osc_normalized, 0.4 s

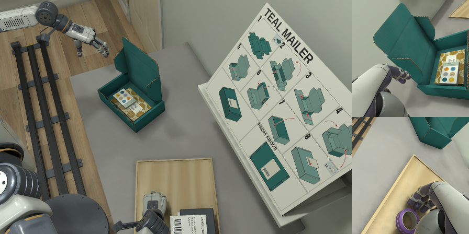R 323 -364 21, 0 0 -100, 62 78 0, 60, tips 15 8 125, 21 83 126, 4 83 125, -13 84 122, -28 84 109. L 538 249 179, 11 -14 -98, -64 75 -18, 96, tips 15 12 123, 23 -105 124, 6 -106 126, -10 -41 66, -21 -39 60. Base. Camera 170 -659 1096, 37 41 -83, 74 -67 0

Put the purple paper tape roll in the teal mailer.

[0.000, 0.000, 0.000, 0.000, 0.000, 0.000, 0.00, 0.001, 0.026, 0.000, 0.000, -0.039, 0.000, 0.000, -0.039, 0.000, 0.000, -0.040, 0.000, 0.000, -0.052, 0.000, 0.000, 0.000, 0.000, 0.000, 0.000, 0.000, -1.00, 0.000, 0.000, 0.000, 0.000, 0.000, 0.000, 0.000, 0.000, 0.000, 0.000, 0.000, 0.000, 0.000, 0.000, 0.000, 0.000, 0.000, 0.000]
